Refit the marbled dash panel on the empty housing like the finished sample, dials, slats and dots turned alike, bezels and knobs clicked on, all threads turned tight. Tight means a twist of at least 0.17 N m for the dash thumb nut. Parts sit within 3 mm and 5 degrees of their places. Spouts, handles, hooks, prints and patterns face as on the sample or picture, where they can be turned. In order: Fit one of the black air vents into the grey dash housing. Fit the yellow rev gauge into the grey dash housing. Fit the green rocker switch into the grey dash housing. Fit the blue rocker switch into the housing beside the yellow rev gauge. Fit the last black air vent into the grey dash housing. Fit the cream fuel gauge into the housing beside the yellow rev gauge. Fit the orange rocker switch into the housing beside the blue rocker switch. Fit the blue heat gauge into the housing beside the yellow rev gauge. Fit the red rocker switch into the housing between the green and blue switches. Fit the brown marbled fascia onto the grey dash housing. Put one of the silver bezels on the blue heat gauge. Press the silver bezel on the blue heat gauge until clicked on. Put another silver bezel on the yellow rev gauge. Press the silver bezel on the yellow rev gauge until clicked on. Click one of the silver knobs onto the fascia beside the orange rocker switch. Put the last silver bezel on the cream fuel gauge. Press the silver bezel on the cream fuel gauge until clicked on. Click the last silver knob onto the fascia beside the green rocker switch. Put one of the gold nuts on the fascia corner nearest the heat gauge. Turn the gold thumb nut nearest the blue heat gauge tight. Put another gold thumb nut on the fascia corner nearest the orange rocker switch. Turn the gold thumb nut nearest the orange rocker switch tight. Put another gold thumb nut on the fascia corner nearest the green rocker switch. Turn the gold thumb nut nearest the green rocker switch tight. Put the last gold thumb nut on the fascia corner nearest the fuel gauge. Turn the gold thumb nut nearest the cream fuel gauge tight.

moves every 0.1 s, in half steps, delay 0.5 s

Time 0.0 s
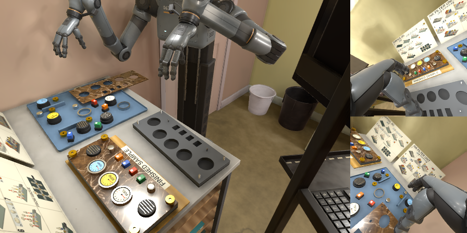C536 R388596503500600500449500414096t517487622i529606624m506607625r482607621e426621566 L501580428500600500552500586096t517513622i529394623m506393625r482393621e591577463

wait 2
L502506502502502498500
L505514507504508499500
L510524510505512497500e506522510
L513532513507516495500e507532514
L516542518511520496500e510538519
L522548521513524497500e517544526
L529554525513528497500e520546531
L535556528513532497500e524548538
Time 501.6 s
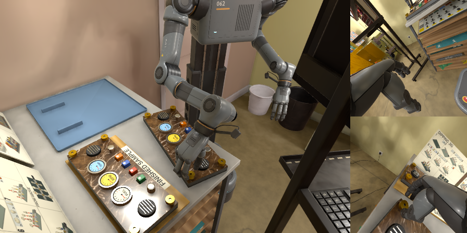C536 R516646375499600501432500426034t517522623i526572624m506572624r487540567e494609471 L631672494499600500527500596079t517502623i528406624m506405625r483404621e613594595

R498498498500392498500
R499498496503396497500
R498498498503398497500
R499496496502398498500
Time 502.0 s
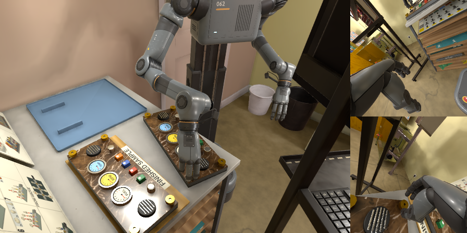C536 R517646375498600500508500400034t517522623i526572624m506572624r487540567e474605478 L631672494499600500527500596079t517502623i528406624m506405625r483404621e613594595

R499496496500396498500
R503496497503394497500
R502496498503396497500
R504494499502414498500
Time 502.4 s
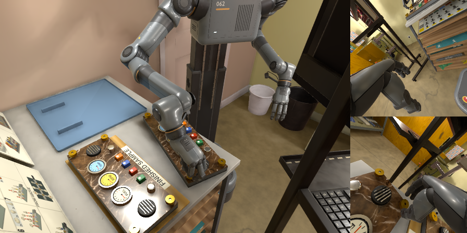C536 R516647375498600500577501436034t517522623i526572624m506572624r487540567e462592472 L631672494499600500527500596079t517502623i528406624m506405625r483404621e613594595

R504496501502438498500
R502496500502466500500
R500496500502486500500
hold
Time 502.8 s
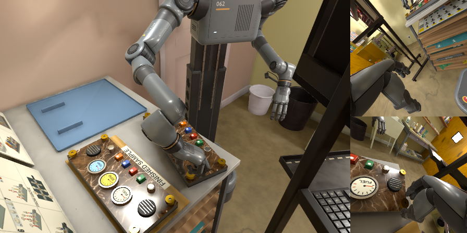C536 R516647375499600499600501508034t517522623i526572624m506572624r487540567e470584457 L631672494499600500527500596079t517502623i528406624m506405625r483404621e613594595

hold
R500500500500500500500
hold
hold
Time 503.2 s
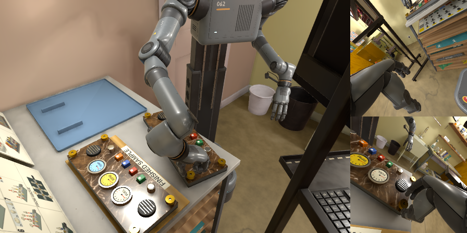C536 R516646375500600499589500546034t517522623i526572624m506572624r487540567e484579445 L632672494499600500527500596079t517502623i528406624m506405625r483404621e613594595

R500514502t500502500i500498500m500498500
R500526502t500508500i499492500m500493500
R500522502t500503500i500497500m500498500
Rt501508498i500497499m500497499r500500499
Rt502518495i499492498m500493498r500500497
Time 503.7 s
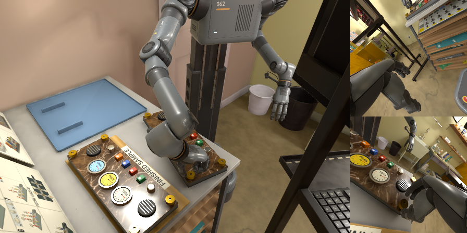C536 R516646375500600500589500547034t517522623i526572624m506572624r487540567e485578445 L631672494499600500527500596079t517502623i528406624m506405625r483404621e613594595

R500500500500502500500t503529490i499486496m500487496
R502500500500508500500t503528490i499486496m500488496r500500497
R504498501500518500500t504528489i499484495m500489496r500500497
R502498500500538500500t505528489r500500497
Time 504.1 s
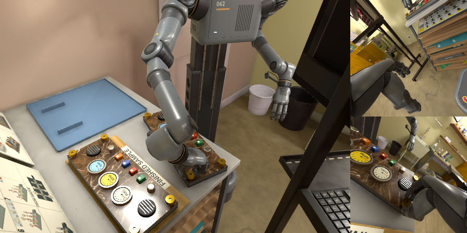C536 R516650375500600500589500546025t517526623i525567624m506568624r487540567e487579444 L631672494499600500527500596079t517502623i528406624m506405625r483404621e613594595

R502498500500558500500t505529489r500500497
R502498500498580500500r500500497
R500498500498596500500
R500498500498602500500r500501498
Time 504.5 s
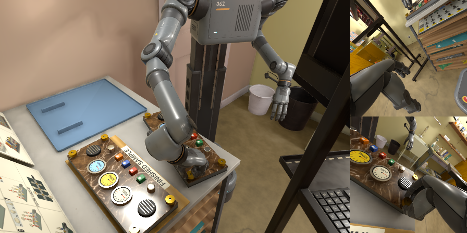C536 R515650375500600500590500543018t516530623i525566624m506563623r487540563e486579445 L631672494499600500527500596079t517502623i528406624m506405625r483404621e613594595

R500500498500602500500
R502500498500600500500
R503498497498598498500t505528489r500501499
R503498497498598498500
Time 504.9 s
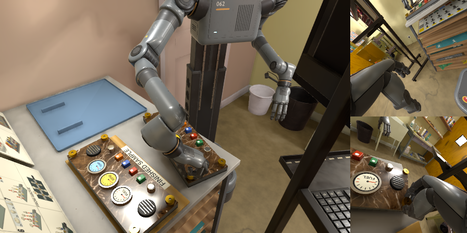C536 R516650375499600500600501495018t516530623i525566624m506563623r487540559e473585455 L631672494499600500527500596079t517502623i528406624m506405625r483404621e613594595

R501498496498602500500e549566539
R501498494500606502500
R501500494500608502500
R499500496500608502500t505527489m500491496r500501499
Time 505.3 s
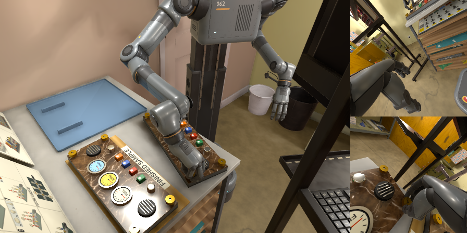C536 R516650376499600501570501429018t516531623i525566624m506563623r487541558e462590470 L631672495499600500527500596079t517502623i528406624m506405625r483404621e613594595

R499500496500606502500
R499500496500606500500e595514462
R500500498502606500500
R500500498503606503500
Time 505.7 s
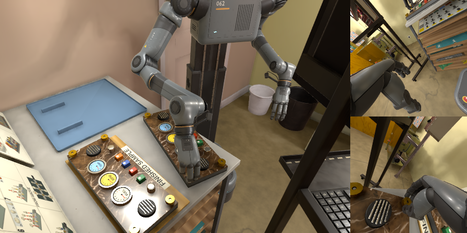C536 R516650376500600501503501400018t516530623i525565624m506563623r487542557e470603479 L631672495499600500527500596079t517502623i528406624m506405625r483404621e613594595

R500502498503606503500
R502502500502606500500
R502502500502606500500
R502502500504606501500
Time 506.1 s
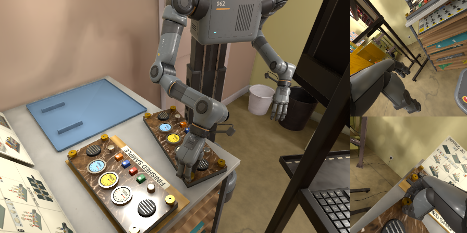C536 R516650375501600499432500427018t516530623i525565624m506563623r486543556e489610475 L631672494499600500527500596079t517502623i528406624m506405625r483404621e613594595

R502502502504604501500
R503502505504584501500e543396428
R507502506504554499500e526412446
R507504506502536498500e526420459
